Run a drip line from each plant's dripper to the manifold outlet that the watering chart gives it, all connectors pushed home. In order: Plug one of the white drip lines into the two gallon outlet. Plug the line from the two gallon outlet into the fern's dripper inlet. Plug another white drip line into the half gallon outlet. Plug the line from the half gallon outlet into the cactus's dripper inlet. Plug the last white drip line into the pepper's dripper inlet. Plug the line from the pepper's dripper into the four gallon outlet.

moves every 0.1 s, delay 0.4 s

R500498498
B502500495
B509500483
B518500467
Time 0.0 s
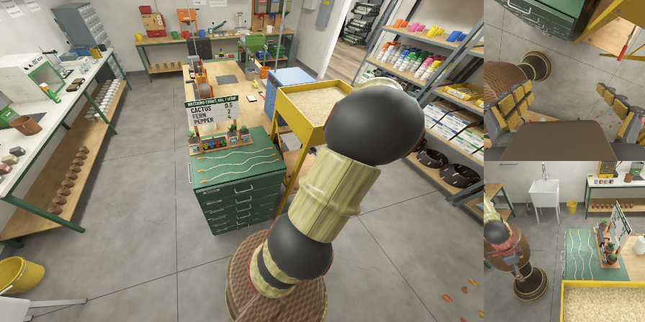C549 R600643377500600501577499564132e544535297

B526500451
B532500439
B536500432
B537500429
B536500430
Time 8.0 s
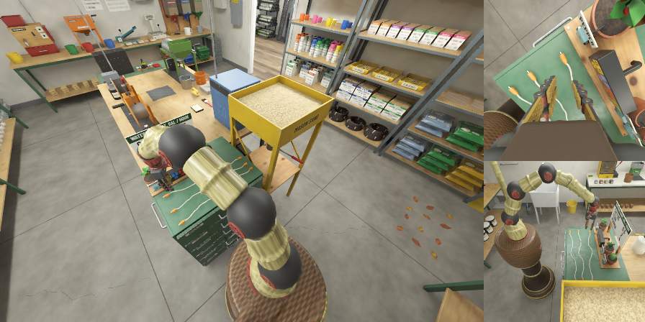C549 R396697375501600500479500598034e466568321

R491505502500485501500
R494503501500487501500
R497501501500491501500
hold
R501498500
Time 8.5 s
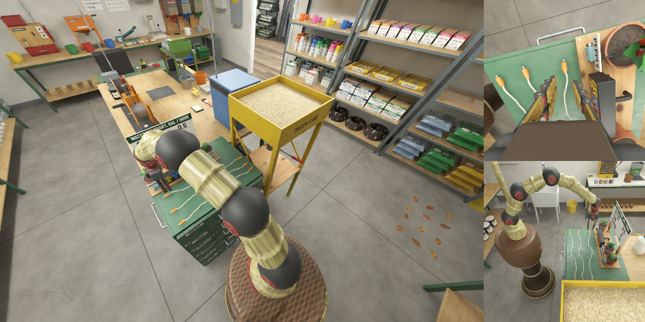C549 R390701376501600500449501586034e462574323

hold
hold
hold
hold
R503498499
hold
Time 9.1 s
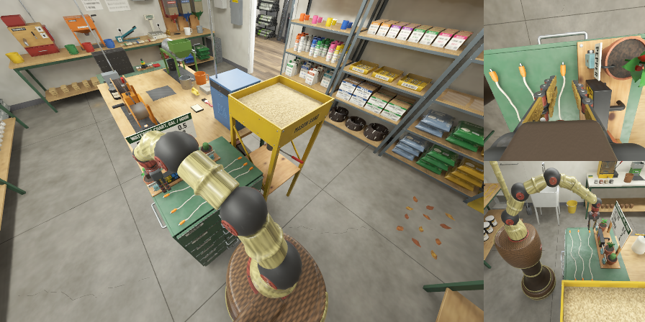C549 R388702376500600500440500580034e460576323

hold
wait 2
R502508499
R502519499501501500500
R503529498
R502531499500501500500
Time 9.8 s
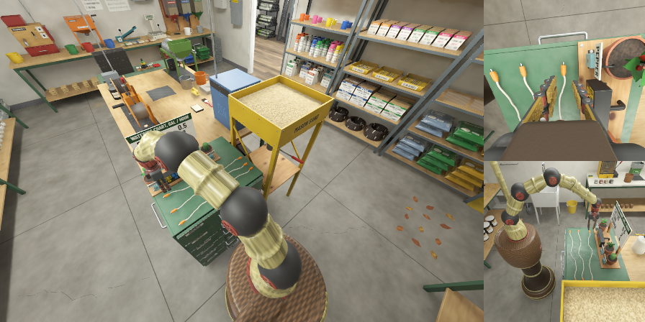C549 R389702376500600500440500580034e460575323

R503526499500501500500
R502517500500501501466
R502507499
R503502499
hold
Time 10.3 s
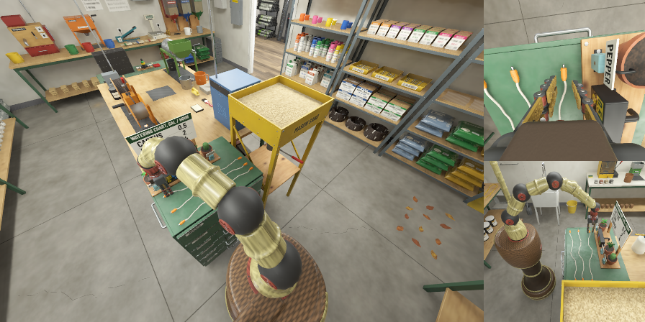C549 R389715376501600500441500581034e458581325

hold
hold
R501498500
hold
hold
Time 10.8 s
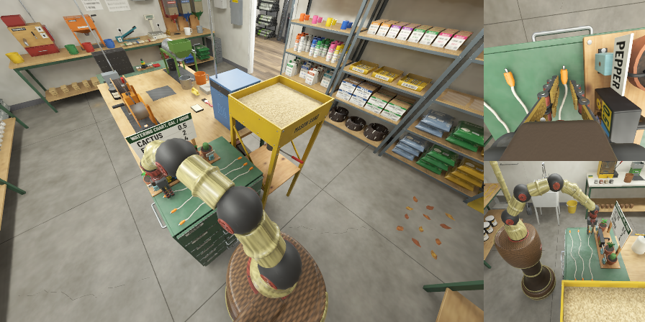C549 R389719375500600500442500581021e456584326

R502485499
R502472500
R504458502500504500500
R508457502500509499500
R511468505500514499500
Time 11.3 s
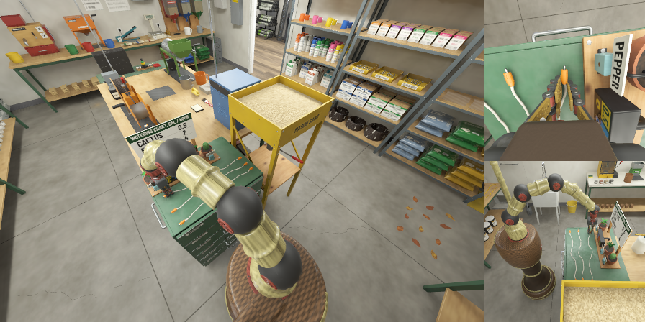C549 R389719375500600500442500581011e457584326

R513485506500518499500
R514497507499519500500
R513499508500520500500
R515499507500520500500
R516498506500520500500
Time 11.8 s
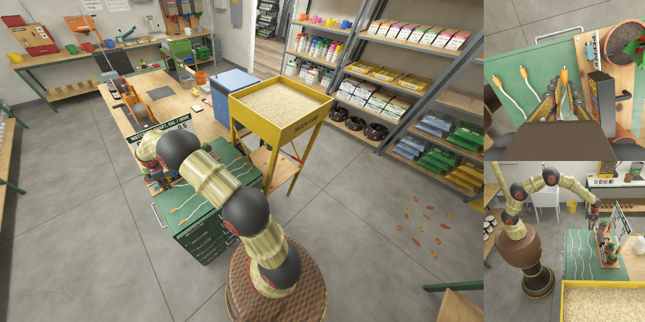C549 R392702377500600501455500589011e462574323

R515497506500519500500
R514498507501519500500
R514498507501520500500
R514498507500520500500
R514498507500520500500
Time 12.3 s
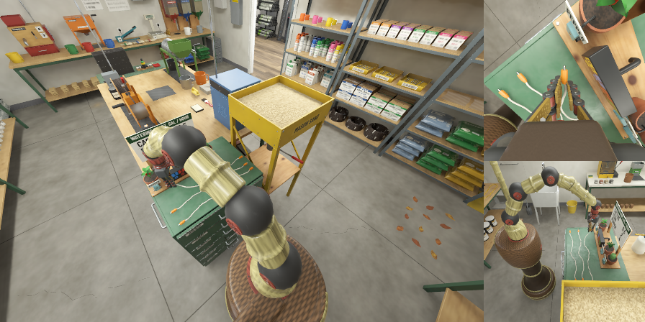C549 R399702381500600500489500599011e466572325

R515499507500519500500
R515498507500519500500
R515498507500520500500
R514498506500520500500
R514498506500520499500
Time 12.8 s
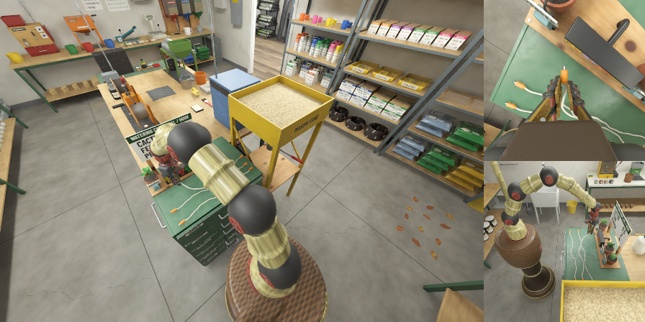C549 R405702385500600500525500597011e469571326

R514498507500519499500
R514500508500519500500
R511508510500518500500
R507515511500516500500
R501521511501510500500
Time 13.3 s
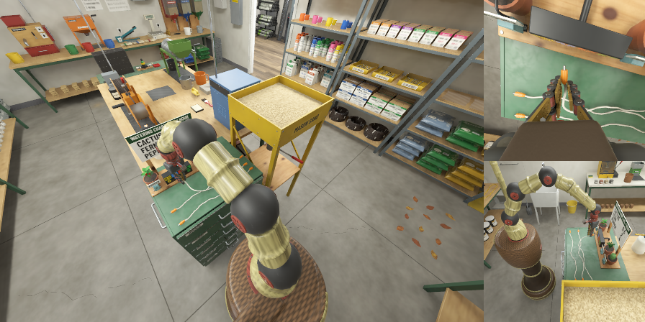C549 R411701388500600500558500582011e472570328

R497520509
R498513504
R500503501
R502497499500500501500
hold
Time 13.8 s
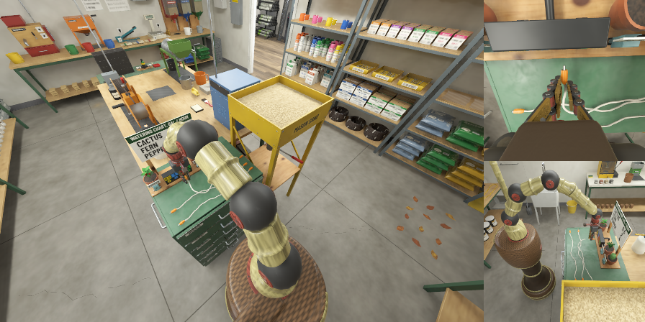C549 R414709394501600500577500564011e472574332

R502498500
hold
hold
hold
R501498500
